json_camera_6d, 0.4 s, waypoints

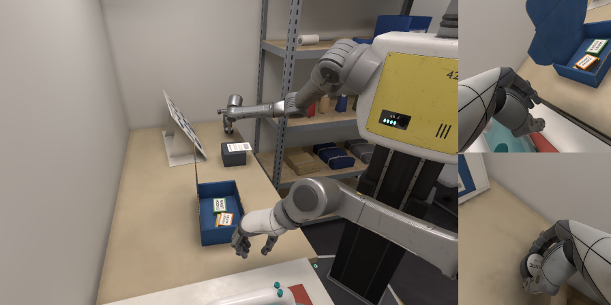R -9 -139 1533, 0 86 52, -22 -50 83, 47, tips 13 17 134, 25 78 135, 7 83 136, -11 77 132. L 67 238 633, 1 86 52, 96 13 -24, 27, tips 15 -29 134, 24 -72 136, 7 -73 135, -12 -73 131. Base. Camera 700, 0 -86 -51
{"right": {"position": [-0.009, -0.139, 1.533], "rotation": [-0.974, 0.120, -0.190, -0.225, -0.504, 0.834], "gripper": 0.047, "thumb": [0.013, 0.017, 0.134], "index": [0.025, 0.078, 0.135], "middle": [0.007, 0.083, 0.136], "ring": [-0.011, 0.077, 0.132]}, "left": {"position": [0.067, 0.238, 0.633], "rotation": [0.274, -0.501, 0.821, 0.962, 0.133, -0.240], "gripper": 0.027, "thumb": [0.015, -0.029, 0.134], "index": [0.024, -0.072, 0.136], "middle": [0.007, -0.073, 0.135], "ring": [-0.012, -0.073, 0.131]}, "base": [0.000, 0.000, 0.000]}

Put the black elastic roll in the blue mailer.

{"right": {"position": [-0.010, -0.194, 1.466], "rotation": [-0.962, 0.140, -0.234, -0.272, -0.496, 0.825], "gripper": 0.033, "thumb": [0.014, 0.036, 0.131], "index": [0.024, 0.069, 0.133], "middle": [0.007, 0.076, 0.134], "ring": [-0.011, 0.074, 0.131]}, "left": {"position": [0.067, 0.237, 0.632], "rotation": [0.274, -0.501, 0.821, 0.962, 0.134, -0.239], "gripper": 0.027, "thumb": [0.015, -0.029, 0.134], "index": [0.024, -0.072, 0.135], "middle": [0.007, -0.073, 0.136], "ring": [-0.012, -0.073, 0.131]}, "base": [0.000, 0.000, 0.000]}
